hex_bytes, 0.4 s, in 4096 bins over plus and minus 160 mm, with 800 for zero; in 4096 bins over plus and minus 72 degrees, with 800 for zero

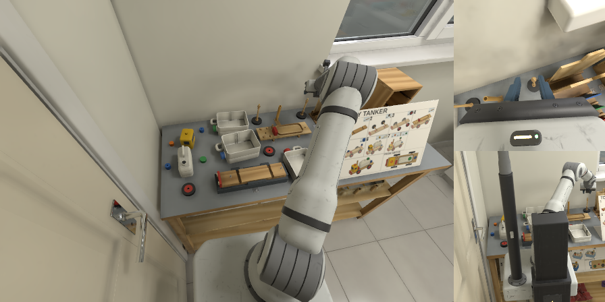R 421 576 853, 4 74 67, 100 0 -6, 36. Base. Head -8 51. Camera 1517, 0 78 63, 100 0 0

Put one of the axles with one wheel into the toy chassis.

7E88238717F680080BB78800800800800800
